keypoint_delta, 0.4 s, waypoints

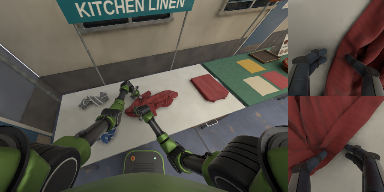R -53 847 366, -1 100 3, 72 3 -69, 45, tips 0 -31 145, 12 31 146, -12 31 146. L -76 846 566, 6 99 16, 94 0 -34, 44, tips 0 31 145, 12 -31 146, -12 -31 146. Base. Head 0 55. Camera 1644, 0 82 58, 100 0 0

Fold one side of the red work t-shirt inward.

R500520499501503496508499490t500497502i500501501m500501501 L500520499505500498496500501t500504501i500500500m500499502 B500500500 E500499
